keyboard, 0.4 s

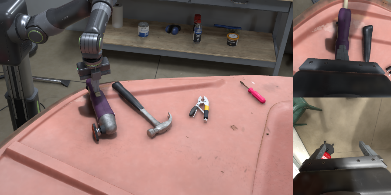R -983 1190 1132, 0 100 0, 99 0 -16, 110. L -158 932 1265, 3 99 13, 94 -7 33, 0. Camera 2316, 2 61 79, 100 -3 0

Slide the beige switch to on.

R> w1 L> d2 f4 s6
